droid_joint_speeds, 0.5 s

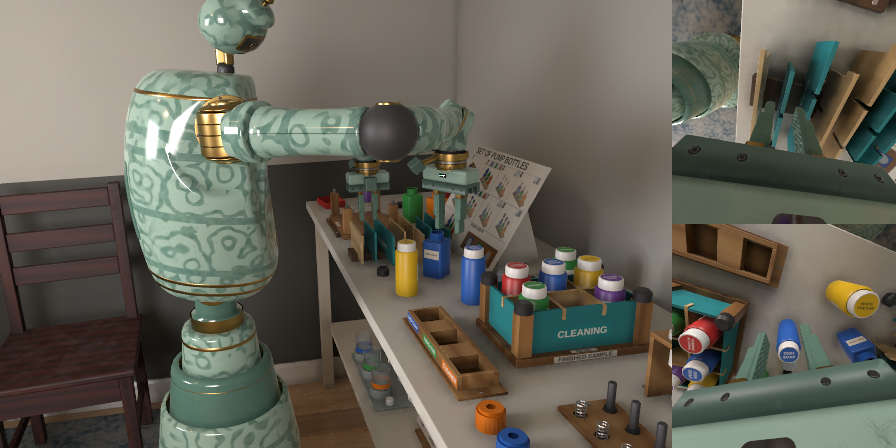R joints 99 44 -95 99 124 -105 59, 498 -216 991, 0 0 -100, -50 86 0, 40. L joints 70 46 -74 116 110 -116 16, 420 193 914, 0 0 -100, 100 0 0, 24. Torso joints 326. Base. Camera 79 -1315 1325, 16 95 -27, 98 -17 -4

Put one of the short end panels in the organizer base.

[0.00, 0.00, 0.00, 0.00, 0.00, 0.00, 0.00, 0.63, -0.14, -0.04, -0.01, -0.08, -0.20, 0.10, -0.08, 0.78, 0.000, 0.000, 0.000, 0.000]
